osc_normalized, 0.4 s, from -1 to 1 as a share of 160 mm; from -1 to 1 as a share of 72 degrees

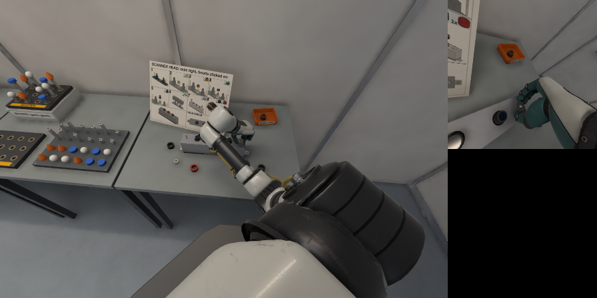R 393 -451 917, 0 -1 -100, -13 -99 1, 22, tips 16 28 124, 24 65 126, 7 65 126, -10 43 56, -22 42 51. Base. Head -41 53. Camera 48 -54 1539, 45 -40 -80, -66 -75 0

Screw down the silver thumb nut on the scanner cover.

[-0.004, -0.007, 0.001, -0.001, 0.002, 0.619, 0.41, -0.001, -0.004, 0.000, 0.001, 0.018, 0.000, 0.000, 0.022, -0.005, 0.002, -0.015, 0.021, -0.002, -0.007, 0.007, 0.000, 0.000, 0.000, 0.000, 0.000]
